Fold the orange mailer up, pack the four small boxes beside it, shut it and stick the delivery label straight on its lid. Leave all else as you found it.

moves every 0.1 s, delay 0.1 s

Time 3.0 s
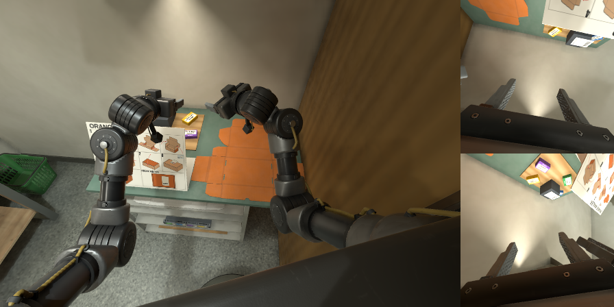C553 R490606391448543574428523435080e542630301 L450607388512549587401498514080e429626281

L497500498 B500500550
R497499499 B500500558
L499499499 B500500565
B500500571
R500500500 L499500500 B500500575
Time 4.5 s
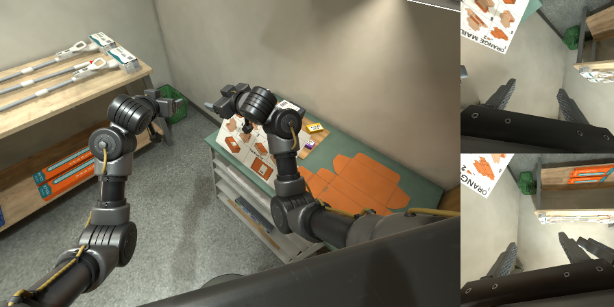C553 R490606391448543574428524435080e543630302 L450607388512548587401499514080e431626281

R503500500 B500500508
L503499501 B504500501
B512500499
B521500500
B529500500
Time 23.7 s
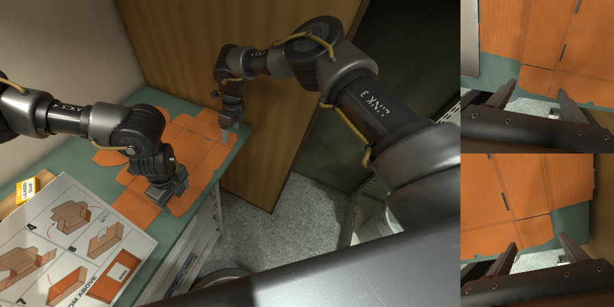C553 R502646385498600496548505587080e542550345 L461645315502600504549495587080e405552312

R502515502e498515499 L501517495
R500514501e496515500 L500514499
R500512500 L500512500
hold
R500503499 L500503500500500500500
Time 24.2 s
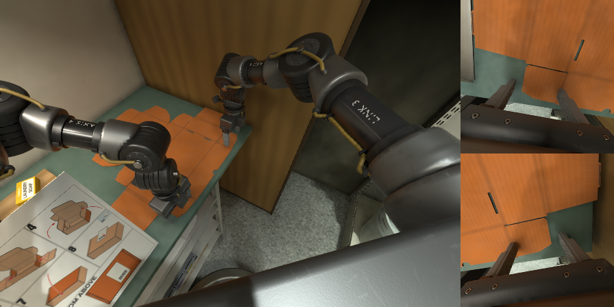C553 R503652386498600497549504587080e541555345 L462652313502600504548495587080e406557312

hold
L500503500500500500500
hold
hold
R495502492 L504502506e502499501
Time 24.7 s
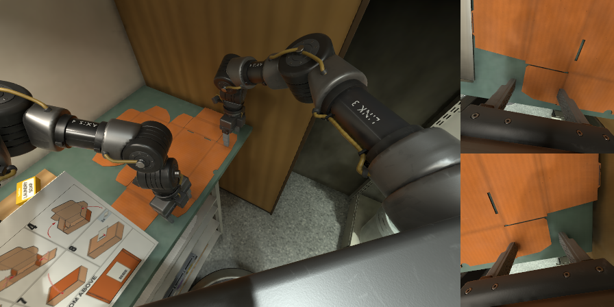C553 R503652386498600497549503587080e540555345 L462652313501600503549497587080e406557313

R491502486499499500500 L507502511e505499502
R491502487 L507502511e505500502
R495501493 L504501508501499499500e504499501
R498496497 L502496504e500496500
R497490496 L502490504
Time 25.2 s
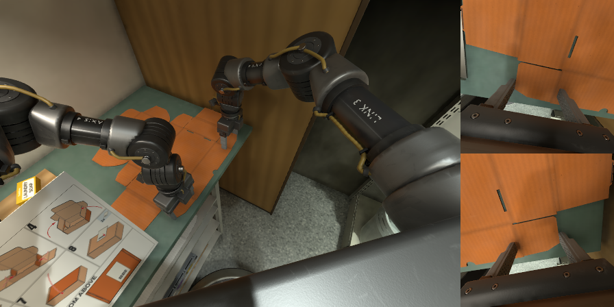C553 R500652383498600497548503588081e541554345 L463652315502600503548497587081e408556313

R497485495 L503484505
R496483493 L503482506
R495482491 L505481508
R495485491 L505484509
R497497495 L503495505
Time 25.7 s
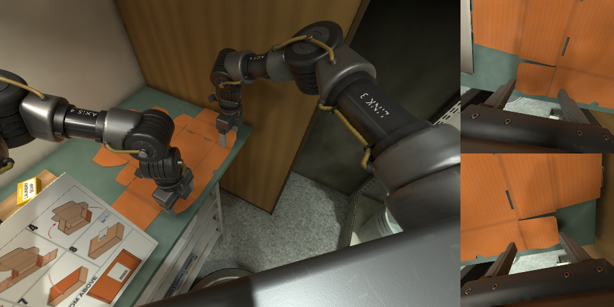C553 R500645381499600498548503588082e543548346 L464646317502600502548497588082e408551314

R500509501 L499507499
R503512506 L497510494
R504508508498500501500 L496506492
R505506510497500502500 L495506490503500498500
R506508509496500503500 L495510490505500498500
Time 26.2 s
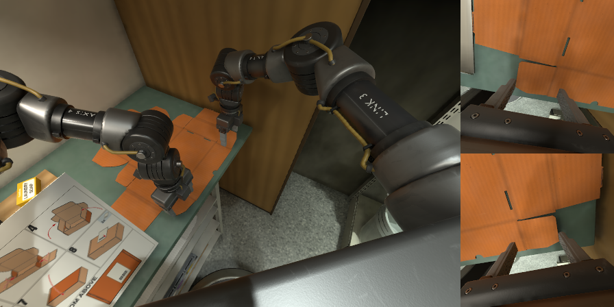C553 R501648383498600496548505588080e541552345 L463647315502600504548496588080e406554312

R503511504495500503500 L497511495505500498500
R500510499495500502500 L499509501504500498500
R498506498 L501506503503500498500
R499502498499500501500 L501502501
hold
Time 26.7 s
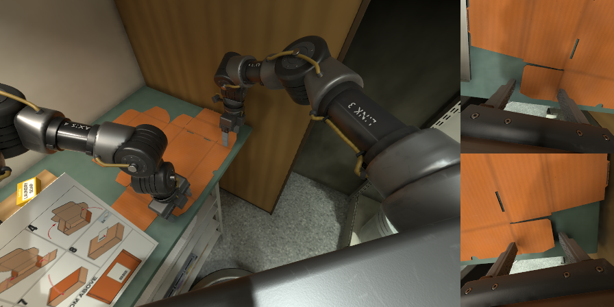C553 R501652384494599489548512587080e539556344 L462652313506599511548488587080e403558311

hold
hold
hold
R497499497 L501499504
R495496494498500501495 L503496508502500499495
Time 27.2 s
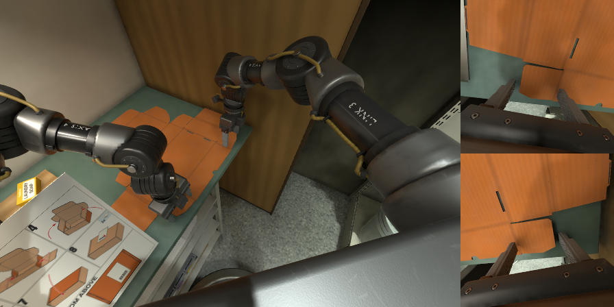C553 R501652384494599489548513587080e539556345 L462652314506599511548488587080e403558311

R496488494497500502500 L504489508503500498500
R498482495496500502489 L502482505504500498485
R497479494495500503500 L503478505505500497500e496481499
R494481490493499503488 L505479508507500497488
R495483490493500503500 L505481509506500497500
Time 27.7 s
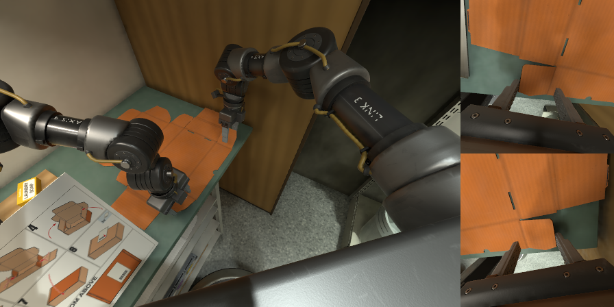C553 R500644383490598484547518586060e541551345 L463644316509598516547482586059e402551311

R494484490494500503490 L505483510506500497490
R494485490494500503500 L505485510505500497500
R494489489494500503500 L506489510506500497500
R495499489492500504500 L506499510507500496500
R496512491491500505475 L505512508509500495475
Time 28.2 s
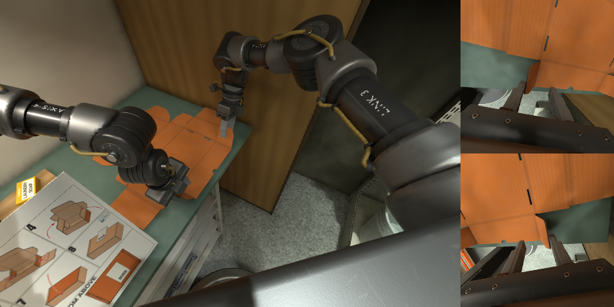C553 R497637377486595474546530584046e541549345 L466636321514596526546470584045e400548311

R500525498 L502525501506500496500
R504531503497500502500 L499531494503500498500
R505523503 L499523494
hold
L501501499
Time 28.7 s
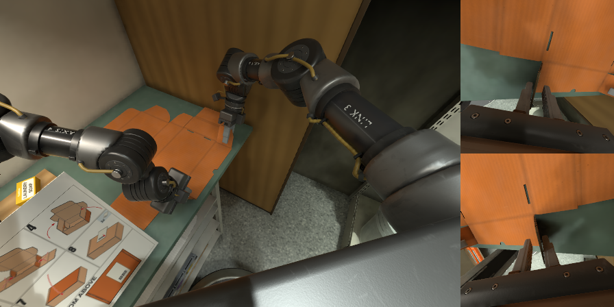C553 R498647377481592467544538581021e537558344 L467647321518593533545463581020e398560309

R501500500501500500480 L501500499500500500480
hold
L500500500
hold
hold
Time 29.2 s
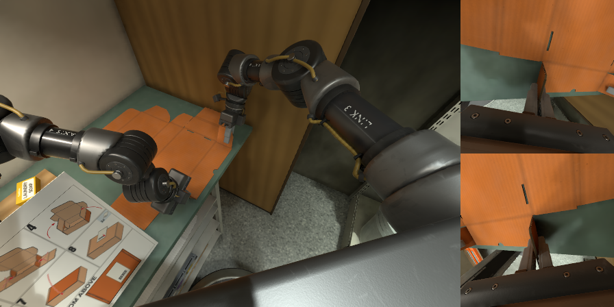C553 R498647377481593468544537581003e538558344 L467647321518593533545462581002e398560309

hold
hold
hold
R499496499498500498500 L498498500497500499500
R499491499497501495500 L497493501494501498500
R498488500497501494500 L495489502493501497500
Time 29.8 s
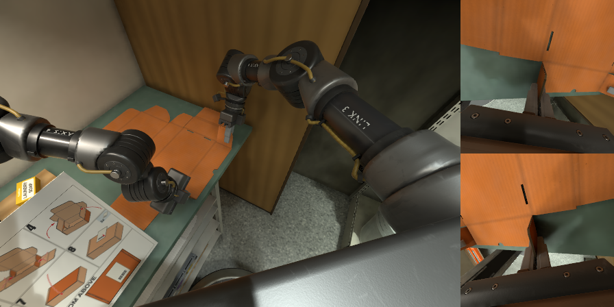C553 R498646377484593466546538580003e534558343 L466645321520593530545465582002e395558308

R498489498497502494500 L493489501494502497500
R498492492498506495500 L488491499494506498500
R500495484499509496500 L482494497494510500500
R499496480500511497500 L479496496494512501500
R499495479500511498500 L478496496494512502500e482488490
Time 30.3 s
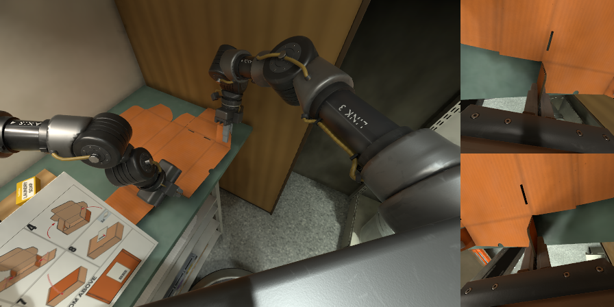C553 R497642372487593465558536573003e537555344 L460642320525595516554472579002e385555302

R497495480499511498500 L477496498493512503500
R495495482497512498500e522497504 L476496500492512503500
R494497484495511498500e510496501 L476497502491512503500
R492498485493511499500e505499500 L476498504489512504500
R492498486492511499500e502504500 L476498505488512505500
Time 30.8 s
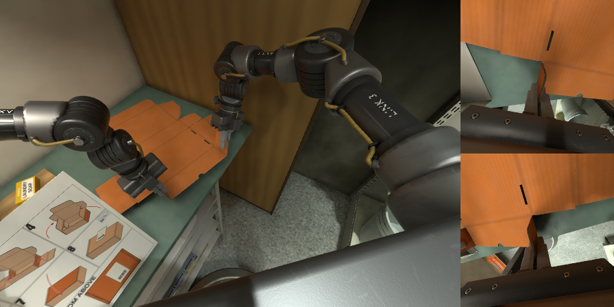C553 R494640363482592464573537558003e548554347 L448640321522597497571486569002e381549300

R492498487492511499500 L477498506488513505500
R492498486491511499500 L478498506489513504500
R493498484490512500500 L479498504491512502500
R499498482489511500500 L484498499496508494500
R506499481489509501500e521507502 L492499494500503485500
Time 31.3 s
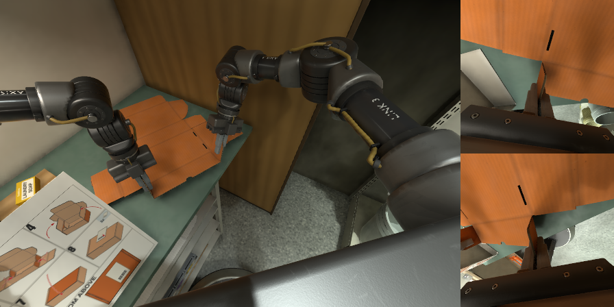C553 R490640356474586455582544536003e552558347 L438638323518596477584497554002e383545301

R509498480488508501500e522506502 L495499490502500480500
R509499479488508501500 L496499489502499479500
R509499479488508501500 L497500490501498480500
R510499480488508502500 L498501491500497480500
R510500480487509502500 L498501491500497480500
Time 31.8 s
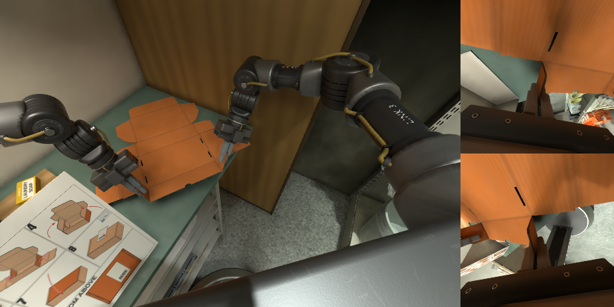C553 R495639346463575445584552514003e566564347 L436638318551584481577466555002e365554286

R510500479487509502500 L497501491499496479500
R509499479488509502500 L498501491499496479500
R508499481488509503500 L498502492498495481500
R506500487492506502500 L499501495498497488500
L499500498499499496500
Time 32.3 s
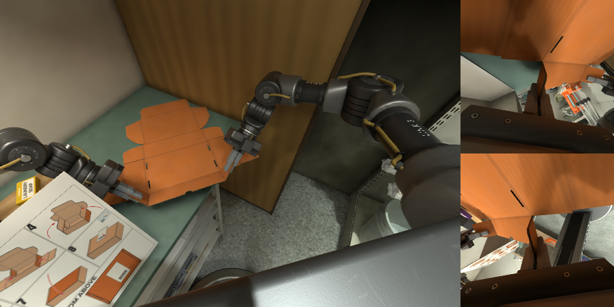C553 R499639338450563440582556491003e581574343 L435639314577562484557444560002e357565273

R501499499 L500500500
hold
hold
R500507504494513501500 L496508505498484498500
R500513510489527502500 L492515509496469496500
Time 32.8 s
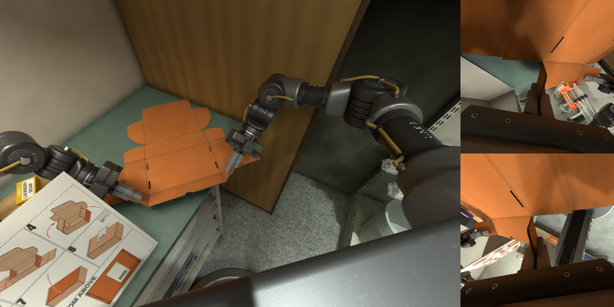C553 R499640338447561441581557486003e583576342 L435639315579560488553444563003e356566270

R501513512487536499500 L490515511493460498500e480520452
R501507513488537494500 L489509510489459503500
R503506513488536488500 L489506510485461506500
R505507513488536483500 L489507507480463507500
R507509511488534477500 L490509504476468504500
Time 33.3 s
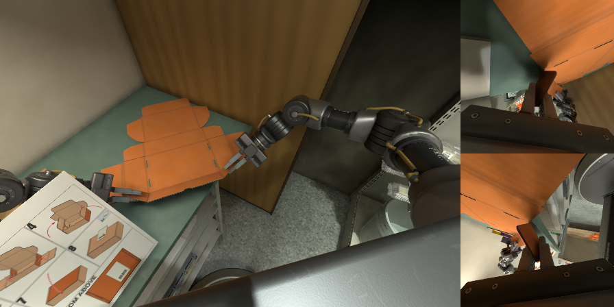C553 R498643344425557467561542433008e600590331 L431643320574562525504458591008e349572254

R509512507487532471500 L492509501473473501500
R508513505487528467500 L493509500472476499500
R509513504485523465500 L494508499471479500500
R508512504479515467500e453475528 L494509500467485499500e509493526
R506511504472507471500e441467530 L494509502462492497500
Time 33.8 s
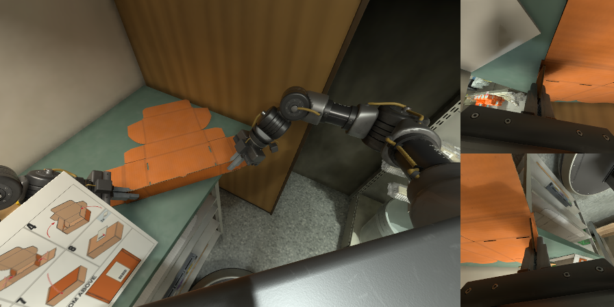C553 R500645347446581477536498407003e592584338 L429644321568571521468502595003e350571258

R505511504468502475500e431461528 L493509504461497495500
R504511505468501478500e422462522 L494510505463499495500
R504510506474501481500e422470512 L494509504469499497500
R505509505483501485500e434482504 L495508502477499500500
R505508503488500488500e440489497 L496507501484499501500
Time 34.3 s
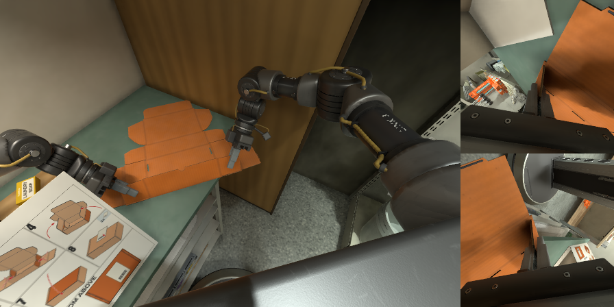C553 R500647348469572438527444422003e557568346 L428646323576563484471555578002e362571278

R505508503490500490500e441496492 L496507500486499501500
R504508505490500490500e442501488 L496507500485500500500
R503507506491500490500 L496507501486500500500
R504506505495499492500 L496506500490500502500
R504505504
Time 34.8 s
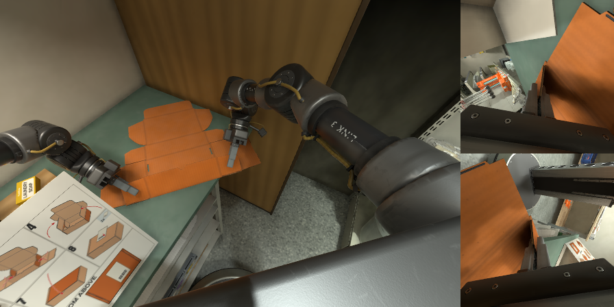C553 R500647349477562425520428434003e534569342 L427647324579555471473572564002e371572288

R503505502506500499500 L498504498503501505500
R504506500510500501500 L498504497508501505500
R504505499512500503500 L498504497511501505500e483504479
R505505498512500503500e554505511 L498504497512501506500e483506478
R504505499512500504500 L498504497512500506500e483504477
